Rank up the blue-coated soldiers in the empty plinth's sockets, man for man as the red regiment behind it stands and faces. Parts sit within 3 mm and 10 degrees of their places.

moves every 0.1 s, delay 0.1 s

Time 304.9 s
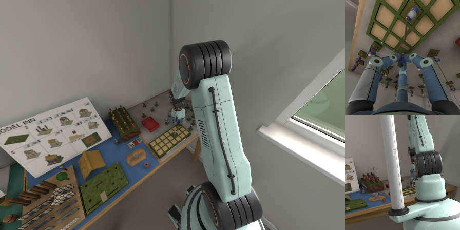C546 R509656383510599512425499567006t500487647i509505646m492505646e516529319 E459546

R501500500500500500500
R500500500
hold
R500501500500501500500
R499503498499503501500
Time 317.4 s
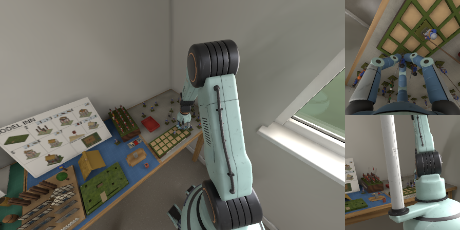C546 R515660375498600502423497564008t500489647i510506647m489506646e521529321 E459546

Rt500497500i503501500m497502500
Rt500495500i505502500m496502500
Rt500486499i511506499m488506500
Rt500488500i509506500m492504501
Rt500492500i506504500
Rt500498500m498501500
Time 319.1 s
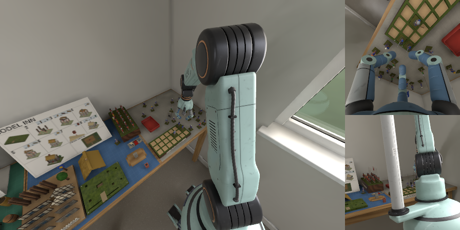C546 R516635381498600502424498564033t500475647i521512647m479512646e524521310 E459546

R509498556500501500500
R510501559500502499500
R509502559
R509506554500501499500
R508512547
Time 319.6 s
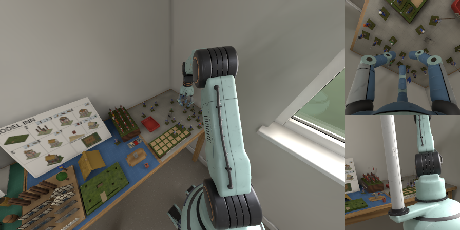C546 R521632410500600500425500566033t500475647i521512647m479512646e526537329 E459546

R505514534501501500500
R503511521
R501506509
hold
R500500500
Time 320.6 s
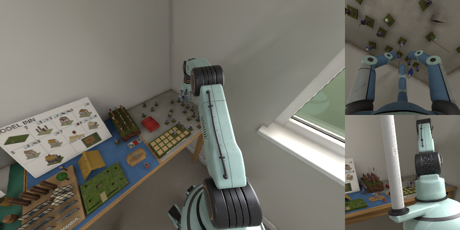C546 R523638426500600500426500567029t500478646i519511647m481511646e528553342 E459546

R500527501t500499500i501501500m499500500
R500537501t500500501i501500500m500500501
R500541500t500499501
R500538499i501500501
R500530500
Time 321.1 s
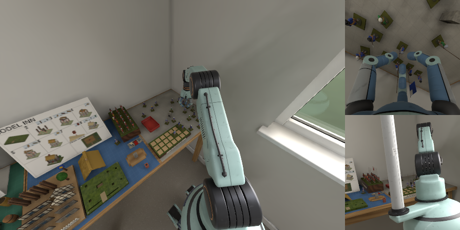C546 R523655426500600500425500566026t500479647i518510646m482511647e527559346 E459546

R500521500
R500513500
R500505500
R500502500
hold
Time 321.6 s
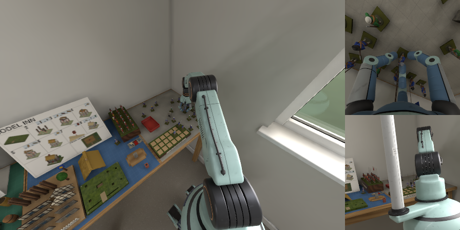C546 R523665426500600500425500566027t500479647i519510647m482511647e527564348 E459546

hold
R499499500t500506500i495497500m505497500
hold
Rt500506500i495497500m505497500
Rt500506500i495497500m505497500
R500500499t500506500i495497500m505497500
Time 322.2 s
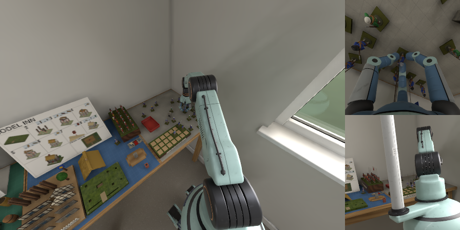C546 R523665426500600500425500566015t500485647i514508647m487508647e527564348 E459546

Rt500506500i495497500m505497500
Rt500502499i494497499
R500500500t500504498i495497497m505497497
Rt500507496i492495494m509494494
Rt500508496m509494494
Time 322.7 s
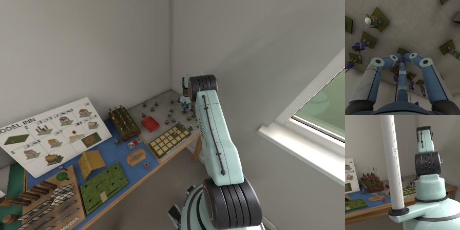C546 R523665426500600500425500566008t500488647i510506648m490506648e527564348 E459546

hold
Rm507495495
R500497500i495495497
R500495500
R500492500
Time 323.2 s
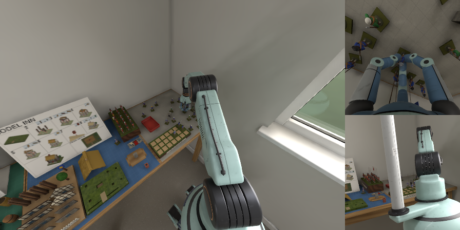C546 R523664426500600500425500566006t500489647i509506646m491506646e527564348 E459546

R500491500i495494497m506494496
R500494500
R500498500
hold
hold
R500492500
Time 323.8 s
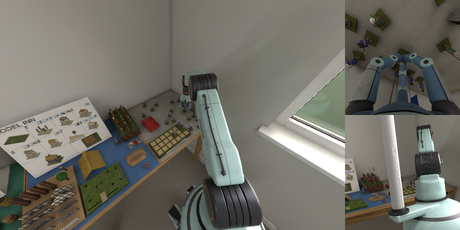C546 R523661426500600500425500566006t500489647i509506646m491506646e527562347 E459546

R500481499
R498466496
R495455491499501500500t500508496i496494497m505493497
R489456478498503499500
R483465463498505498500
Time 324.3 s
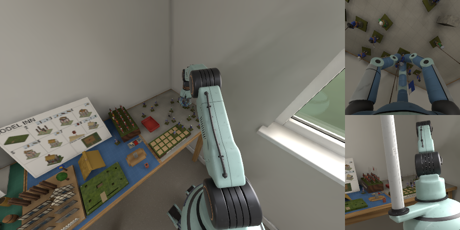C546 R522648424500600500426500567006t500489647i509506646m491506646e527554343 E459546

R478479451498507498500
R475491444497507498500
R474500442496507498500
R473505442496508498500
R476515448496507499500i497494498
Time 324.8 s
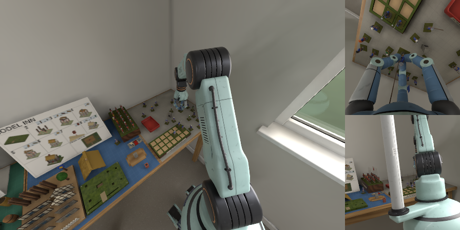C546 R510638398503600496434505575006t500488647i509505646m491505647e520533325 E459546

R480524457497505499500
R488531472498504499500
R494534486
R498528495
R499516499
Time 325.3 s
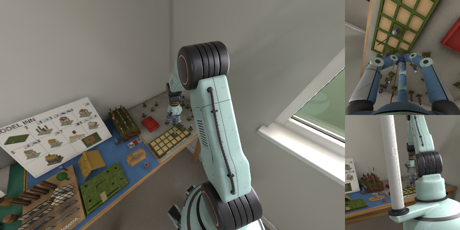C546 R502651378505600492441509580006t500488647i509505646m491505647e515531320 E459546

R500507499
hold
R500500500
hold
R500500500
R500502499501500501500
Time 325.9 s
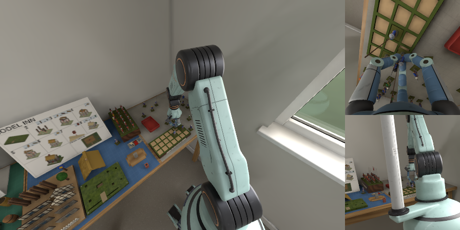C546 R501656378505600492441509580006t500488647i509505646m491505647e514533322 E459546

R500505498503500501500
R500506499
R500506500
R500505501
R500504501
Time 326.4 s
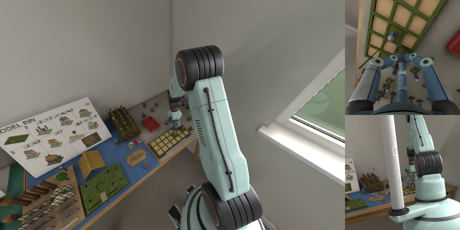C546 R502658377504600494441507580006t500488647i509505646m491505647e514533322 E459546

R501503501
R501503501
R500503500
R500503499
hold
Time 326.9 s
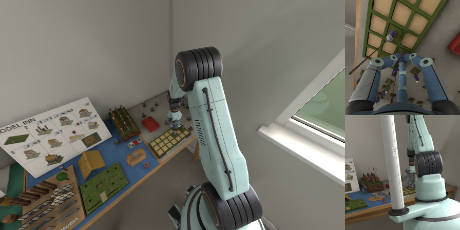C546 R502660378504600494441507581006t500488647i509505646m491505647e514534324 E459546

R500501500
Rt500509495i498494497m504493496
hold
Rt500507496i498496498m503495497
Rt500502499i499499500m501499499
Rt500499500i501501500m499501500
Rt500497500i503502500m497502500
Rt500495500i505502500m496502500
Rt500494500i506503500m494503500
Rt500496500
Rt500499500
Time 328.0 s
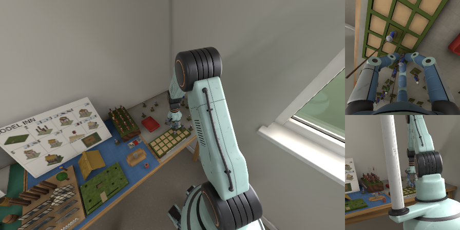C546 R502661378504600494441507580016t500483647i513507646m487508646e514534324 E459546

R500499500m499500501
R500492500
R500482500
R500467500m501500500
R500455500
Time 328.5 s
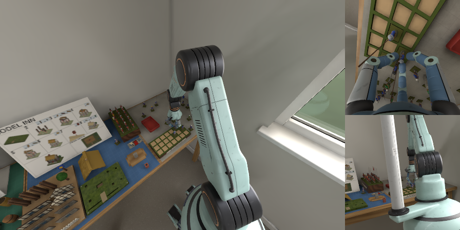C546 R502657377504600494441507580021t500482647i516509646m484509647e514532322 E459546

R500449500
R500450501500501500500
R503461503500503501500
R507475506500507501500
R514488512501516502500
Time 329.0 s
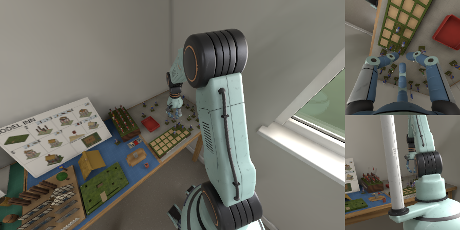C546 R502632378503600495443506582021t500482647i516509646m485509647e519522310 E459546

R521497517502524503500
R528500521503530503500
R531501524504534503500
R530501524505535502500
R530500524506535501500
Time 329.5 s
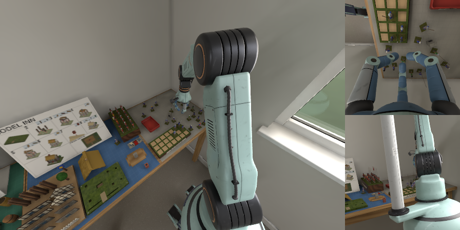C546 R514629388496600500486500599021t500482647i516509646m485509647e524523313 E459546

R530500524506534501500
R531500524506534501500
R530500524506534499500
R530501524506534498500
R529507524506535498500
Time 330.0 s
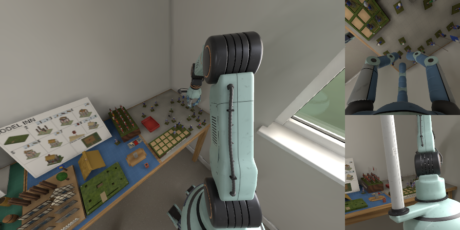C546 R531629402498599513550490586021t500482647i516509646m485509647e530525317 E459546

R530514524506535497500
R530526525505535496500
R529535525505534496500
R527539524504533496500
R524536521504529496500
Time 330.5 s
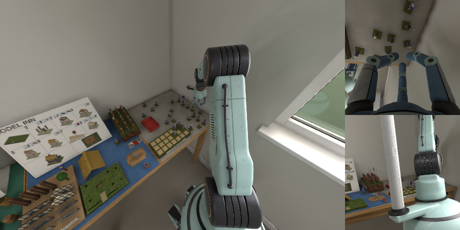C546 R548639416514597518591480536021t500482647i516509646m485509647e533535329 E459546

R517527514503521496500
R511518509502513497500
R505508504501506498500
hold
hold
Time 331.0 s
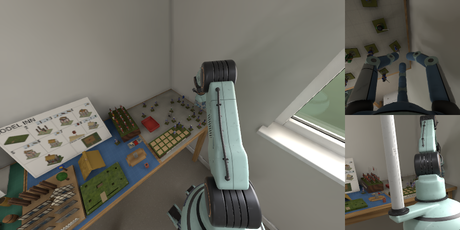C546 R557652423525596515597475501021t500482647i516509646m485509647e535547339 E459546

R499500500
hold
R499503500500502501500t500497500i502501501m497501500
R499508500501506502500
R499517500503510502500
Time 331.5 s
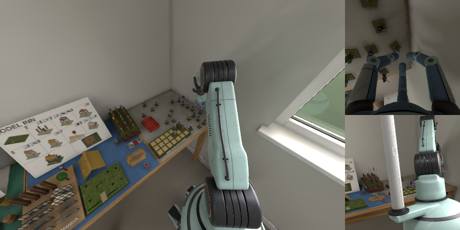C546 R557652423525596515597475500021t500481647i516509646m484509647e535547339 E459546

R498527499504513502500i501501500
R498528499503511501500
R499521500502506501500
R500512500
hold
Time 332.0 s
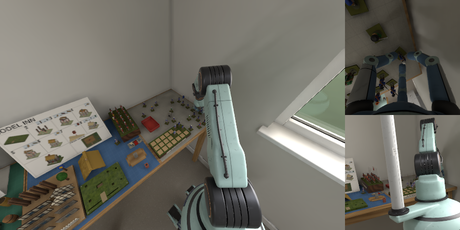C546 R556664423524596516596478482026t500479647i518510647m482510647e534553343 E459546

hold
hold
R500499500t500506500i495497500m506497500
hold
R499499499
Rt500506499i495497499m506497499
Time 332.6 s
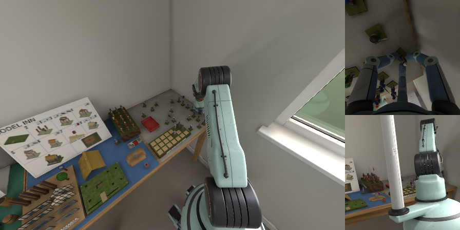C546 R556665422524596516596479481019t500483647i515509647m485508647e534553343 E459546

R500500500t500505500i495497500m506497500
Rt500505500i495497500m505497500
Rt500500499i499500500m501499499
Rt500503498i495497496m505497496
Rt500506497i490495494m509495494
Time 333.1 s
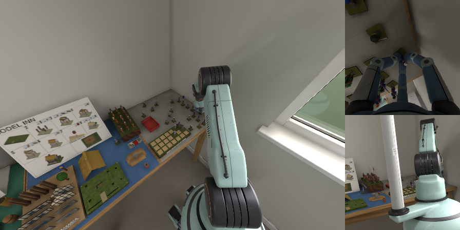C546 R556665422524596516596479482009t500488647i512507648m490505647e534553343 E459546

Rt500506497m509496495
Ri492496496m508497496
R500499500
R500497500t500504498
R500495500i492495495
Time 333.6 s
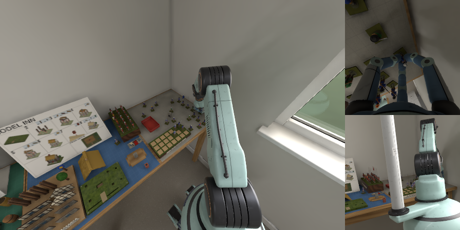C546 R556665422524596516596479482006t500489646i511506646m491504646e534553343 E459546

R500492500
R500491500
R500494500t500503499i493496497m507499497
Rt500502499i494497497m506500498
hold
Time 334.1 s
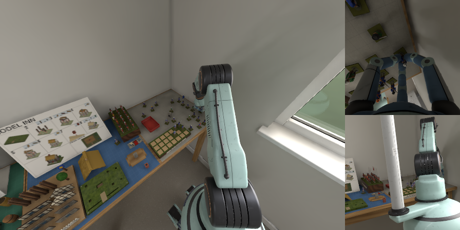C546 R556661422524596516596479482006t500489646i511506646m491504646e534551342 E459546

hold
R500492500499499500500
R499482499499497500500
R497467495500489500500
R495456491500480500500
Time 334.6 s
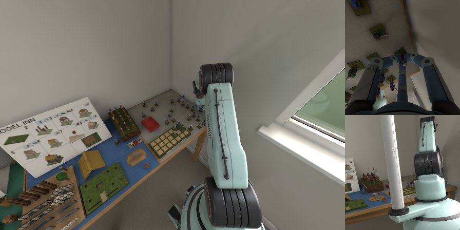C546 R555658422524596516596479484007t500489646i511506646m491505646e534549340 E459546

R493456487499472501500
R491466485499465501500t500504498i492496496m507499497
R490480485499462501500m508498496
R491491484499461500500t500505498i491495495
R491498485499461500500
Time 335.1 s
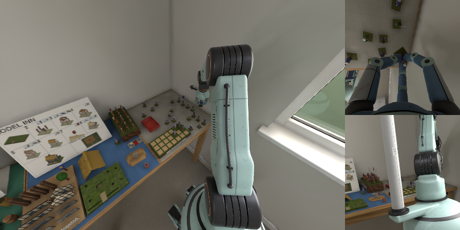C546 R550638415510596526588479544007t500489646i511506646m491505646e535531325 E459546

R490500485498460501500t500504498
R491500485498460500500
R491499485499460500500
R490500484499461500500
R490500485499460500500
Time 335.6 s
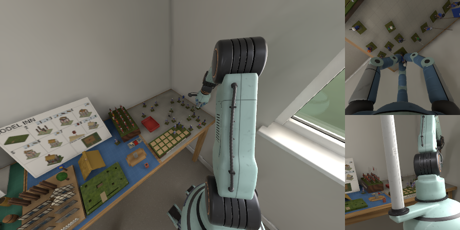C546 R545638407493597525541480589006t500489646i511506646m491505646e537528321 E459546

R490500485499460500500
R490500485499461500500
R490500485500461500500
R490500486500461499500
R490500486500461499500
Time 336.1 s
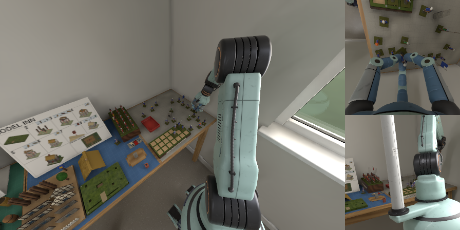C546 R539638397478597511463481591006t500489646i511506646m491505646e537527320 E459546

R490500485500460499500
R490500485500461499500
R490500485500461500500
R489500485500461500500
R489500486500461499500
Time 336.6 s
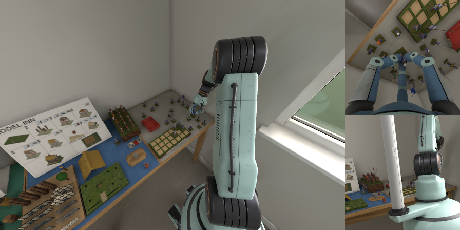C546 R534638389478597496414482547006t500489646i511506646m491505646e536528321 E459546

R489499486500461499500
R489499485501461500500
R489500484501461500500
R489501484500461500500
R489502485500462500500
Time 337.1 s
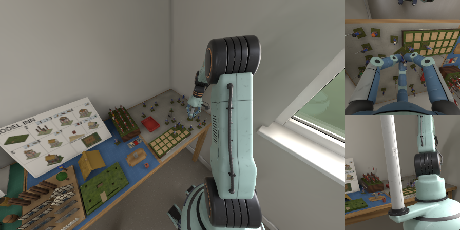C546 R528638381487598484405483475006t500489646i511506646m491505646e531527320 E459546

R489505485501461500500
R489514485501462501500
R490524485500465501500
R493531489500473500500
R495532492501481500500
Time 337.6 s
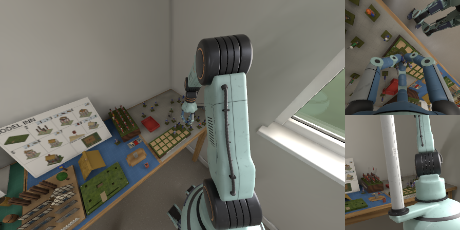C546 R522644372501598480445483418006t500489646i511506646m491505646e525527319 E459546

R497526495501490500500
R499516498
R500507500t500502499i492496496m507500497
R500502500500500501500t500501500i493497497m505500498
hold
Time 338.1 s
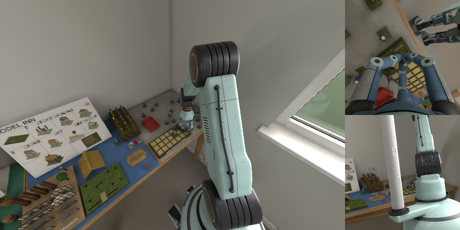C546 R521656370504598481460484410006t500489646i511506646m491505646e523531323 E459546

R500500500500500500500i492497496
Ri491496495
R502502500501501501500
R503504499501501502500i492496496
R503505499
